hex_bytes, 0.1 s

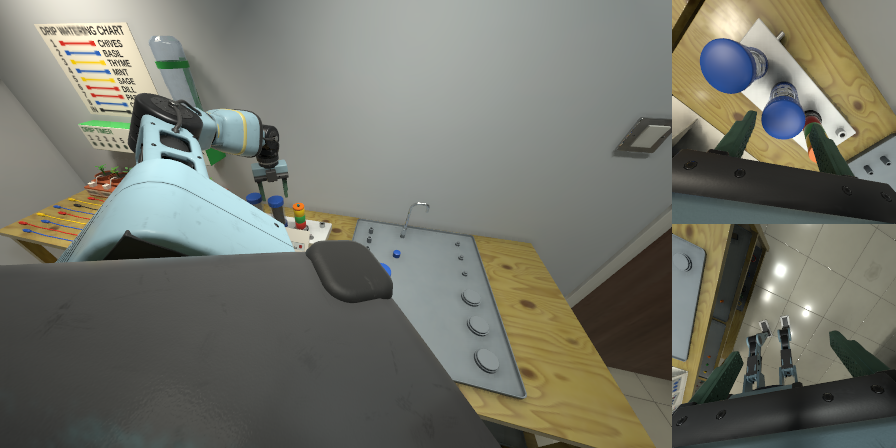R 293 260 -139, 0 100 0, 41 0 -91, 110. L -221 433 693, -1 100 0, 94 1 33, 68. Base. Head 66 39. Camera 609, 0 63 77, 100 0 0

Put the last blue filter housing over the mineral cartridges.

8008008008008008000007CA81A7A67FC7FD7264FE800800800800800
